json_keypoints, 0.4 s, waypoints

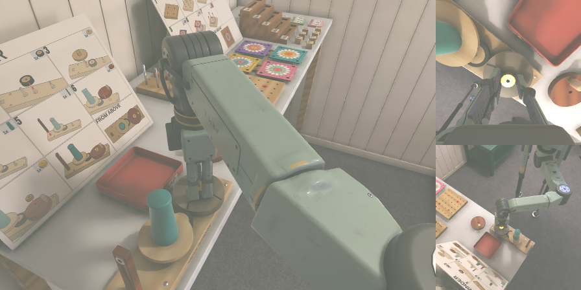R 751 -163 61, 0 0 -100, 28 -96 0, 28. Camera 693 228 485, 4 -76 -64, -100 -6 1
{"arm": {"points": [750.7, -163.1, 181.3, 744.0, -140.1, 61.2, 757.8, -186.5, 61.3]}}

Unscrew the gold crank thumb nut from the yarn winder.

{"arm": {"points": [750.2, -163.1, 181.7, 737.2, -150.3, 61.7, 763.8, -176.1, 61.7]}}
